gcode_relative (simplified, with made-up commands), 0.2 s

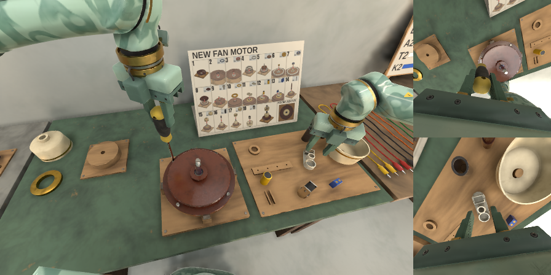R 509 -311 64, 1 0 -100, -30 -95 0, 39. L 423 133 238, 2 -2 -100, -32 -95 1, 31. Base. Head 6 50. Camera 162 7 496, 64 6 -77, 10 -100 0

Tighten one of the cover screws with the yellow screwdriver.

T2 G91 G1 X-0.1 Y0.1 Z0.2 A0.4 B0.0 C22.8 S21.5
